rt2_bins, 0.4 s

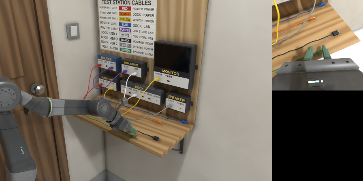R 539 -156 839, 68 -22 -70, -30 -95 0, 31. Base. Camera -201 -777 1426, 72 58 -37, 63 -78 0

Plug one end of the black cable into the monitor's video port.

0 136 113 132 128 128 88 173 128 128 128
